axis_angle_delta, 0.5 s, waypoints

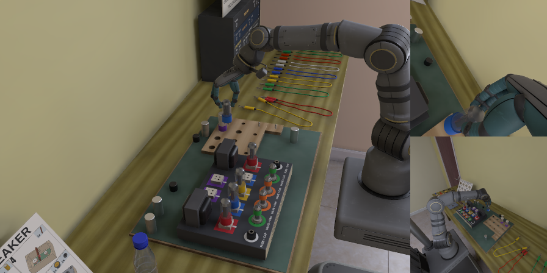R 526 13 206, 0 -1 -100, 95 30 0, 21, tips 13 22 105, 18 55 106, 4 54 106. Base. Camera 194 988 781, 32 -77 -55, -94 -35 -5

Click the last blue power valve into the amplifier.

position: -5.5 7.5 1.7; rotation: 0.00 -0.01 -1.00 37.4; gripper: 0.6; thumb: 0.1 1.1 -0.3; index: -0.1 -0.8 -0.2; middle: 0.0 -0.4 -0.1
base: 0.0 0.0 0.0
